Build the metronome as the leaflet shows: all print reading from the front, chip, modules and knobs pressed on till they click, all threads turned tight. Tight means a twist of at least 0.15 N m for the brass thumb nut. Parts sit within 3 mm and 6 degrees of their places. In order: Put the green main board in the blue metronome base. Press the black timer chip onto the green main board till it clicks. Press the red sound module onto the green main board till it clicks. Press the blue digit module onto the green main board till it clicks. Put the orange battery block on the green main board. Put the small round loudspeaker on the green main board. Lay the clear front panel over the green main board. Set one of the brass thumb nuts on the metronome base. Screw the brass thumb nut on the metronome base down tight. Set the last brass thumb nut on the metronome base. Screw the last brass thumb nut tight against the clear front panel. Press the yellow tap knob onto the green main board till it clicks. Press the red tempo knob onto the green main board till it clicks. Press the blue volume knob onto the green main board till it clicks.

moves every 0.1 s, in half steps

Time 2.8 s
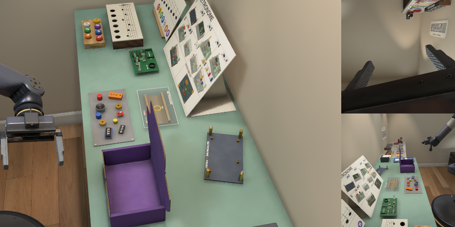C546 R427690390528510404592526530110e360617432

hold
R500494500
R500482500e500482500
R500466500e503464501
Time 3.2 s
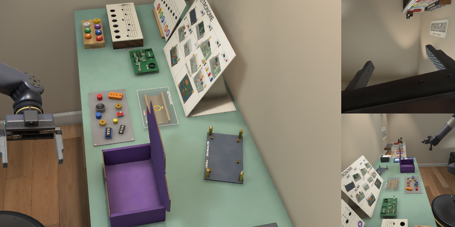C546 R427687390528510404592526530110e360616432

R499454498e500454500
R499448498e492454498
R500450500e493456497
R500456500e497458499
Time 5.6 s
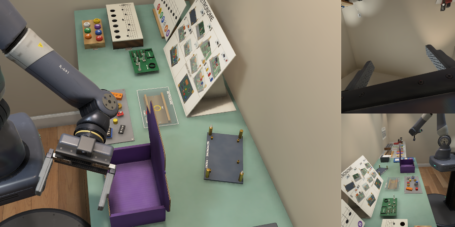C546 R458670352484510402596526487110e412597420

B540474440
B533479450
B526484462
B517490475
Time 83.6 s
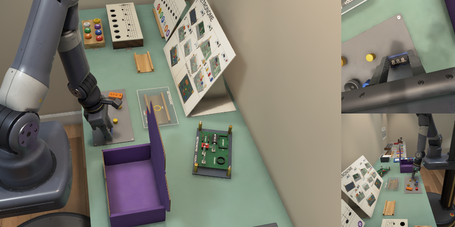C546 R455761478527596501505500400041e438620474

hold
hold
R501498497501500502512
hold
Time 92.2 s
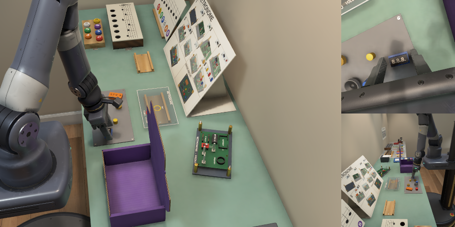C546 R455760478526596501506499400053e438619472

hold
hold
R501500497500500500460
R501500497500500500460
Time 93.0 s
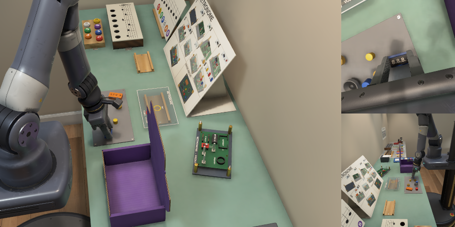C546 R455761478526596501506499400037e438619473

hold
R514482503499498496500
R532464507499498491500
R560458517498500487500
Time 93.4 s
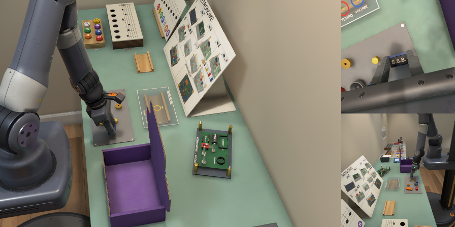C546 R460756479530595501507498400037e437616470

R586462526498502487500
R603470529499506488500
R607476528499508488500
R608480523500510490500
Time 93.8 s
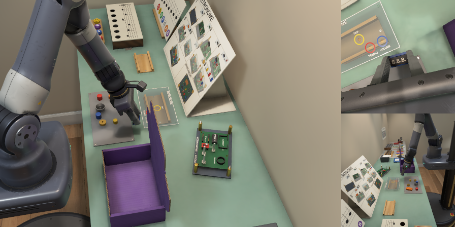C546 R482751486538592498502497400037e442615465

R608484513500512493500
R609488500499512496500
R610490490499512498500
R609494478500512500500
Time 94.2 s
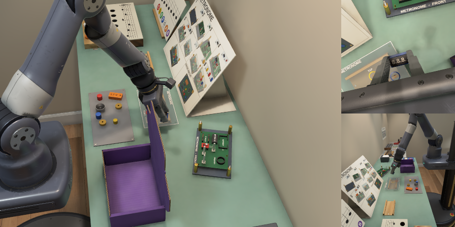C546 R506749486539592494493497400037e452619462

R605496469499512503500
R600498458501512504500
R597502450500512507500
R593506448502506511500
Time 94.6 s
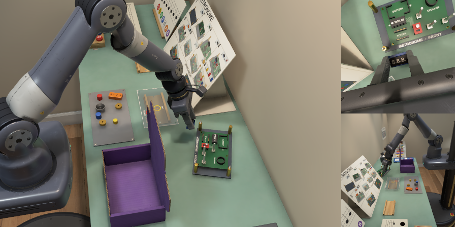C546 R527750478534594491484497401037e464625456

R584512452505502514500
R556516469505498511500
R527520486506496508500
R508512497
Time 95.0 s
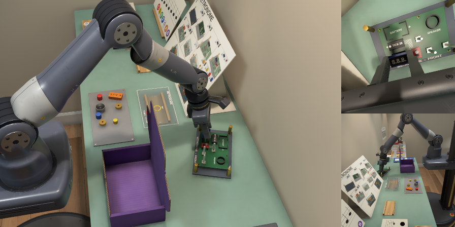C546 R538754473526597496485499401037e473631450

hold
R499498498
hold
R499500498
R496506498500498500500
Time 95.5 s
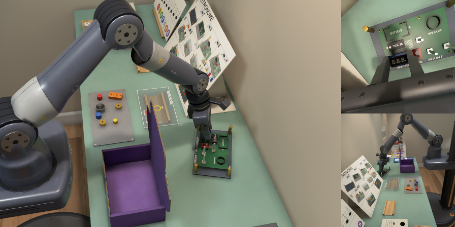C546 R538754473526596496486499401037e474632450

R496512498499498503500
R496512498
R499510498
hold
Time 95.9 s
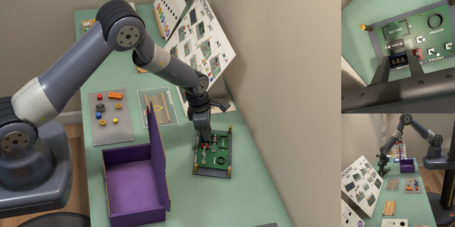C546 R538756473525597496486499401037e475633450

hold
R499512498
R499518498
R501524497
R502526496
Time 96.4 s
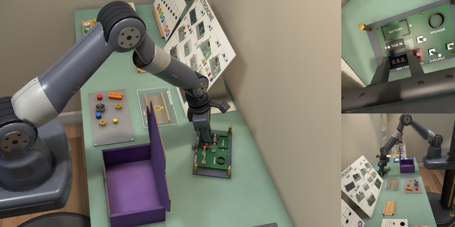C546 R538757473525597496486499401037e476634451

R503530498
R503536498
R503536498500500500500
hold
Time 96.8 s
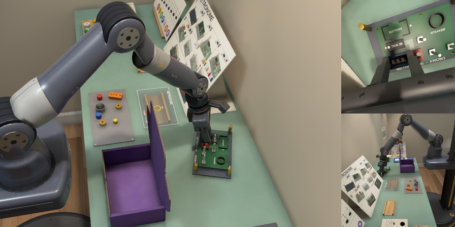C546 R538758473526597496486499401037e476635451

hold
hold
R502526496
R501518497
R499510498
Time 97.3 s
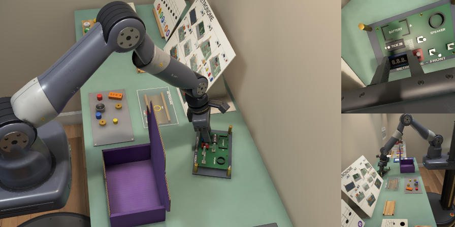C546 R538758473526597496486499401037e476635451

R499502498
R499498498
R499494498
hold
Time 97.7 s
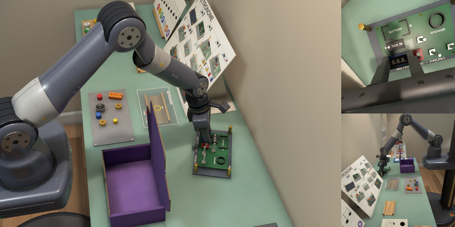C546 R538757473525597496486499401037e475634451

R499494498
hold
hold
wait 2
R499500498
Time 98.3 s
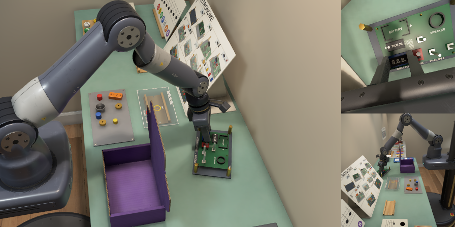C546 R538757473525597496486499401037e475634450

R499502498
R499502498
R499500498500500500510
R496500498500500500504
